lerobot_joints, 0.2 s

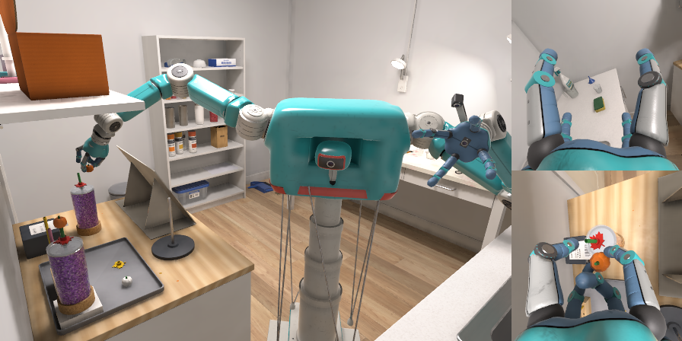R joints 65 132 -105 87 84 -50 -104, 109 -863 269, -8 -54 -83, 11 83 -55, 11, tips 0 -41 123, 23 0 126, 0 -17 79, -14 0 127. L joints 41 51 -8 132 -130 56 -41, 492 177 489, 79 -61 -7, -55 -76 34, 126, tips 0 73 123, 73 0 123, 0 -73 123, -73 0 123. Torso joints 471. Base. Camera 1153 -107 674, -93 -13 -34, -14 99 1
{"right_j1.pos": 65.4, "right_j2.pos": 131.6, "right_j3.pos": -105.1, "right_j4.pos": 87.0, "right_j5.pos": 84.3, "right_j6.pos": -49.8, "right_j7.pos": -103.5, "right_grip.pos": 9, "right_thumb_x.pos": 0.0, "right_thumb_y.pos": -41.5, "right_thumb_z.pos": 123.3, "right_index_x.pos": 23.0, "right_index_y.pos": 0.0, "right_index_z.pos": 126.3, "right_middle_x.pos": 0.0, "right_middle_y.pos": -17.2, "right_middle_z.pos": 79.4, "right_ring_x.pos": -14.1, "right_ring_y.pos": 0.0, "right_ring_z.pos": 126.6, "left_j1.pos": 40.7, "left_j2.pos": 50.8, "left_j3.pos": -7.9, "left_j4.pos": 132.5, "left_j5.pos": -130.5, "left_j6.pos": 56.1, "left_j7.pos": -40.8, "left_grip.pos": 100, "left_thumb_x.pos": 0.0, "left_thumb_y.pos": 72.7, "left_thumb_z.pos": 123.1, "left_index_x.pos": 72.8, "left_index_y.pos": 0.0, "left_index_z.pos": 123.1, "left_middle_x.pos": 0.0, "left_middle_y.pos": -72.8, "left_middle_z.pos": 123.1, "left_ring_x.pos": -72.8, "left_ring_y.pos": 0.0, "left_ring_z.pos": 123.1, "t1.pos": 470.7, "forward.pos": 0.0, "left.pos": 0.0, "turn_left.pos": 0.0}

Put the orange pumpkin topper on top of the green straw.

{"right_j1.pos": 65.4, "right_j2.pos": 131.2, "right_j3.pos": -105.3, "right_j4.pos": 86.3, "right_j5.pos": 84.7, "right_j6.pos": -49.6, "right_j7.pos": -104.0, "right_grip.pos": 9, "right_thumb_x.pos": 0.0, "right_thumb_y.pos": -41.6, "right_thumb_z.pos": 123.4, "right_index_x.pos": 13.9, "right_index_y.pos": 0.0, "right_index_z.pos": 123.6, "right_middle_x.pos": 0.0, "right_middle_y.pos": -17.0, "right_middle_z.pos": 79.4, "right_ring_x.pos": -4.4, "right_ring_y.pos": 0.0, "right_ring_z.pos": 122.5, "left_j1.pos": 40.7, "left_j2.pos": 50.8, "left_j3.pos": -7.9, "left_j4.pos": 132.5, "left_j5.pos": -130.5, "left_j6.pos": 56.1, "left_j7.pos": -40.8, "left_grip.pos": 100, "left_thumb_x.pos": 0.0, "left_thumb_y.pos": 72.7, "left_thumb_z.pos": 123.1, "left_index_x.pos": 72.8, "left_index_y.pos": 0.0, "left_index_z.pos": 123.1, "left_middle_x.pos": 0.0, "left_middle_y.pos": -72.8, "left_middle_z.pos": 123.1, "left_ring_x.pos": -72.8, "left_ring_y.pos": 0.0, "left_ring_z.pos": 123.1, "t1.pos": 470.7, "forward.pos": 0.0, "left.pos": 0.0, "turn_left.pos": 0.0}
